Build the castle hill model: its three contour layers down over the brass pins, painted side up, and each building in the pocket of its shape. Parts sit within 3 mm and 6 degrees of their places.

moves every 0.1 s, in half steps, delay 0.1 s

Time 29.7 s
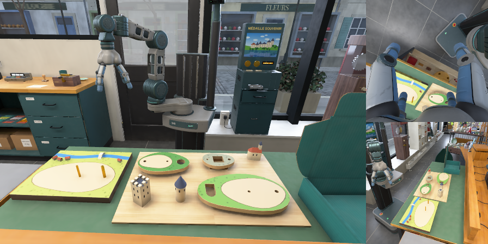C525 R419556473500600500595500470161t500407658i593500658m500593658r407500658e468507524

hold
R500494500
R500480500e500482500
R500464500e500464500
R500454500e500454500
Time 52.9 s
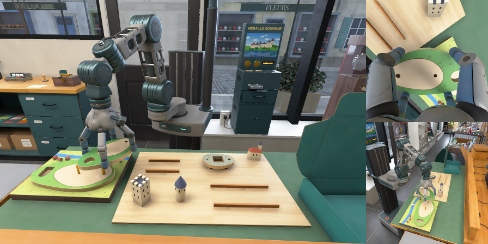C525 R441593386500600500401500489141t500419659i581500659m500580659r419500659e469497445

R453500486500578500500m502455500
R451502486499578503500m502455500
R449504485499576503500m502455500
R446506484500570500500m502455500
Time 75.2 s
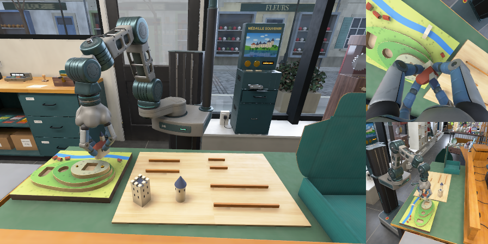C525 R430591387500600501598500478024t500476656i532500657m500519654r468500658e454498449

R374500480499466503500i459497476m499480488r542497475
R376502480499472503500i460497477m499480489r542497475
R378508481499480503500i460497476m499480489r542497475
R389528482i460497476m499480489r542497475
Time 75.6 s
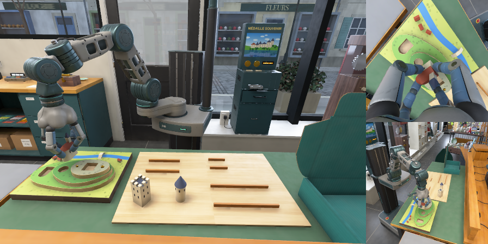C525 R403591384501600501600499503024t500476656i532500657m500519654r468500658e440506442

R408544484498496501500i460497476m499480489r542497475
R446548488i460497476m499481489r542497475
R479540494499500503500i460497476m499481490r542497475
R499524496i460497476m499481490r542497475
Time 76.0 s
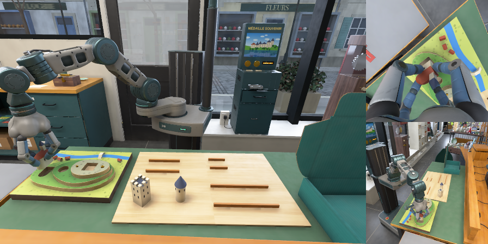C525 R383600381501600500600499508024t500476656i532500657m500519654r468500658e427518435

R503508497i459497476m499481490r542497475
Ri459496476m499481490r542497475
Ri459496476m499481490r542496475
Rt500521488i459496476m499481490r542496474
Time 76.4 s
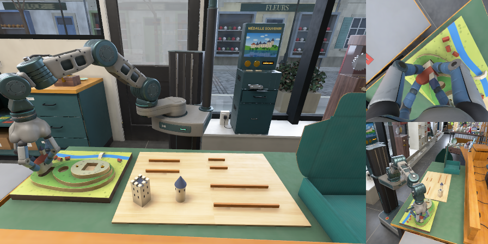C525 R383602381500600500600500508024t500476656i532500657m500519654r468500658e427518435

Ri459496476m499482490r542496474
Ri459496475m499482490r542496474
Ri459496476m499482491r542496475
Ri459496476m499482491r542496475
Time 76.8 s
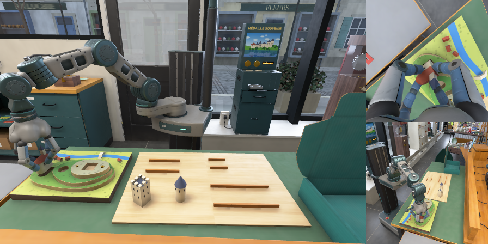C525 R383602381500600500600500508024t500476655i532500657m500519654r468500658e427517435

R503506501500502500500i459496476m499482491r542496475
R504512501i459496476m499482491r542496475
R504514501500502500500i459496476m499482491r542496474
R503514501i459496476m499482491r542496474
R500516500i459496476m499482491r542496474
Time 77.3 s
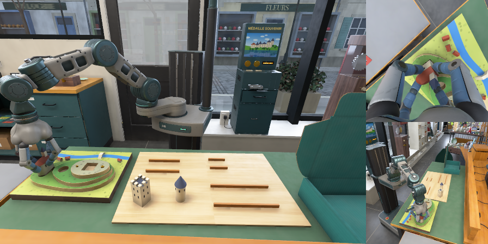C525 R384604381500600500600500506024t500476655i532500657m500519655r468500658e427518434

R500518500i459496476m499483491r543496474
R500516500i459496476m499483491r543496474
R500512500i459496475m499483491r543496474
R500506500t500522489i459496475m499483491r543496474
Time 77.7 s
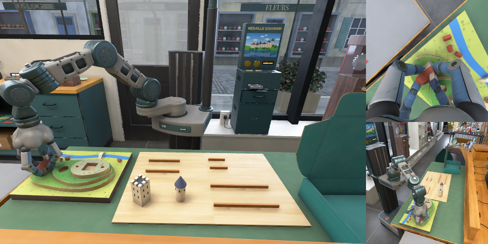C525 R384608381500600500600500506024t500476655i532500657m500519655r468500658e427519434

R500502500i459496475m499483491r543496473
Ri459495475m499483491r543496473
Ri459495475m499484491r543495473
Rt500517492i468497483m499488494r534497482
Rt500506498i488499496m500496498r512499496
R500500500t500499500i501500500m500501500r499500500
Rt500497500i503500500m500503500r497500500
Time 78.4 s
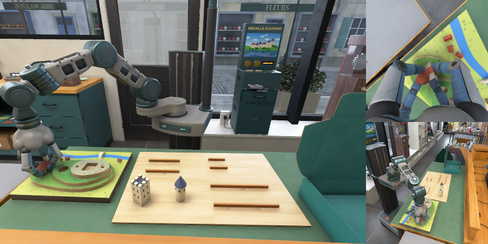C525 R384608381500600500600500506026t500475656i533500658m500520655r466500658e427519434

R500500500t500495500i505500500m500505500r495500500
Rt500489500i508500499m500516501r493500499
Rt500489501i506500499m500515502
Rt500493502i501500500m500514503r499500500
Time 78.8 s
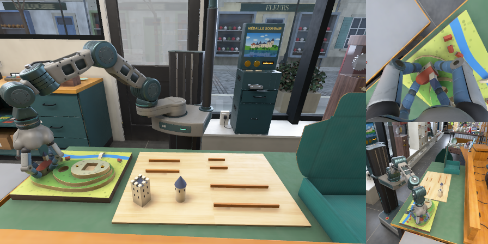C525 R384608381500600500600500506044t500465656i540500657m500528654r460500658e427519434

Rm500513503r502500500
R504496501m500514504
R504474501m500516504
R506444500m500517504
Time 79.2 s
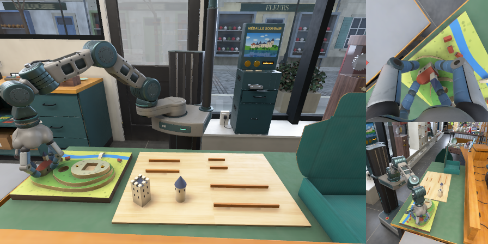C525 R384606381500600500600500506054t500463658i538500658m500535657r462500658e427518434

R508410498m500510503
R516388497t500503500i496500500m500496500r504500500
R547394491502504499500
R581414484502512499500m500491499
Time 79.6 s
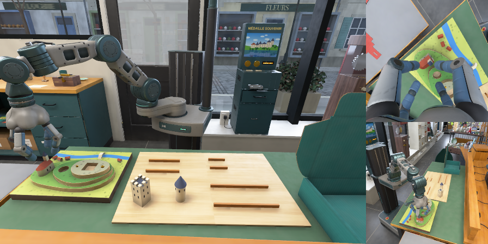C525 R388585380500600500600500505058t500465658i536500658m500541659r464500658e433512437

R609452479502524499500t500503499i497500499m500495498r503500499
R622484479502536499500t500501500i499500500m500495499r501500500
R627506477499544498500
R627514477499548498500
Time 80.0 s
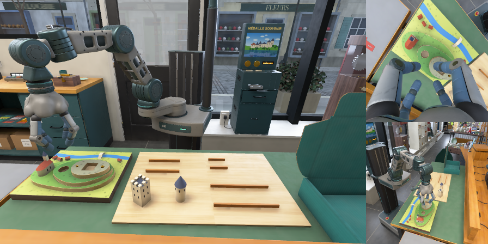C525 R410579376499600500599501486050t500467657i534500657m500535657r466500657e443506438

R627516477501550497500
R627516477502550499500
R625518478500550500500
R625518478500550500500
